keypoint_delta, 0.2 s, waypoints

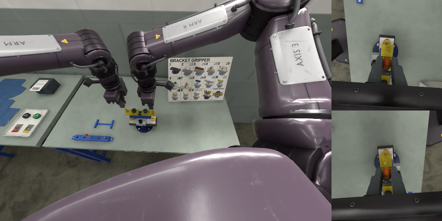R -70 442 315, 0 100 0, -4 0 -100, 15. L -212 441 324, 0 100 0, 4 0 100, 15. Base. Camera 677, 0 84 54, 100 0 0

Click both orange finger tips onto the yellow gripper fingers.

R500514502500499485501499515 L499515501498499485500499515 B500500500
